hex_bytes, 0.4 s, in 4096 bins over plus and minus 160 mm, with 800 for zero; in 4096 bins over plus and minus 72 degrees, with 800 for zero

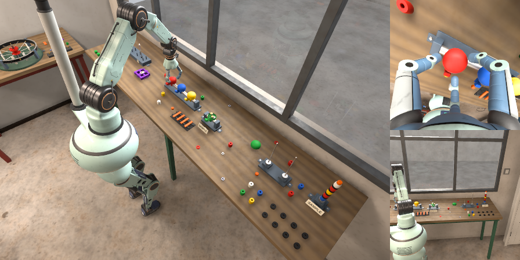R -148 925 1232, 0 100 1, 60 1 -80, 59, tips 0 -38 147, 32 18 146, -32 18 146. Base. Camera 1021, 0 76 64, 100 0 0

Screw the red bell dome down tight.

80080080080380327C8F8800800800800800800800800800800800800
